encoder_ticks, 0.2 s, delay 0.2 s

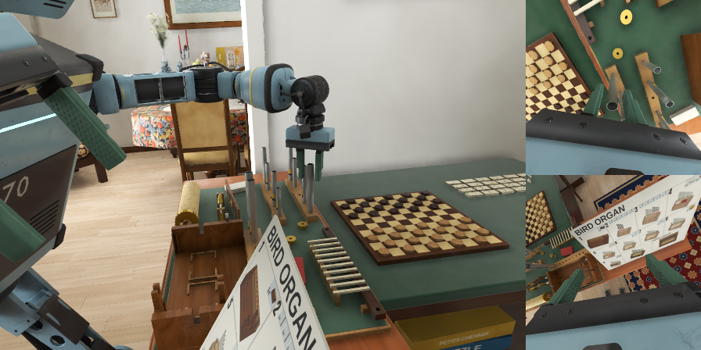R joints 131 74 -65 134 -83 95 -118, 402 -294 365, 49 11 -87, 3 -99 -11, 110. L joints 116 40 -92 73 -89 87 -81, 608 302 142, 0 0 -100, -91 41 0, 34. Torso joints 414. Base. Camera 561 -511 453, -8 93 -36, 100 7 -5
3534,2885,1304,3576,1107,3129,710,110,3362,2507,999,2884,1030,3043,1123,34,414,0,0,2048

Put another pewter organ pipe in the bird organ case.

3534,2885,1304,3576,1107,3129,710,110,3363,2507,999,2884,1030,3045,1123,0,414,0,0,2048
